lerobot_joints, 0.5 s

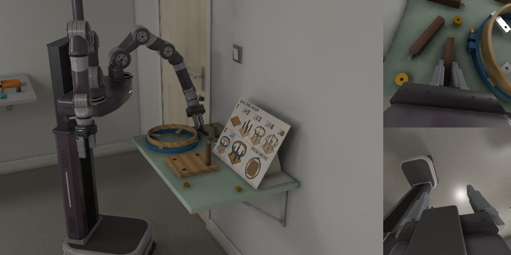R joints 75 2 50 121 3 6 -78, 117 -397 151, 0 0 -100, 0 -100 0, 94. L joints 31 46 65 48 72 42 33, 473 270 23, 39 -51 -77, -79 -61 1, 19. Torso joints 790. Base. Camera 942 -2072 972, -20 91 -37, 98 21 -1
{"right_j1.pos": 75.2, "right_j2.pos": 2.4, "right_j3.pos": 50.5, "right_j4.pos": 121.3, "right_j5.pos": 3.2, "right_j6.pos": 6.0, "right_j7.pos": -78.5, "right_grip.pos": 100, "left_j1.pos": 31.0, "left_j2.pos": 46.0, "left_j3.pos": 65.0, "left_j4.pos": 47.8, "left_j5.pos": 71.6, "left_j6.pos": 42.4, "left_j7.pos": 32.7, "left_grip.pos": 20, "t1.pos": 790.0, "forward.pos": 0.0, "left.pos": 0.0, "turn_left.pos": 0.0}

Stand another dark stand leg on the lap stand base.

{"right_j1.pos": 75.2, "right_j2.pos": 2.4, "right_j3.pos": 50.4, "right_j4.pos": 121.3, "right_j5.pos": 3.1, "right_j6.pos": 5.9, "right_j7.pos": -78.4, "right_grip.pos": 100, "left_j1.pos": 30.5, "left_j2.pos": 32.4, "left_j3.pos": 74.1, "left_j4.pos": 50.9, "left_j5.pos": 75.6, "left_j6.pos": 42.3, "left_j7.pos": 16.8, "left_grip.pos": 0, "t1.pos": 790.0, "forward.pos": -0.1, "left.pos": 0.2, "turn_left.pos": 0.0}
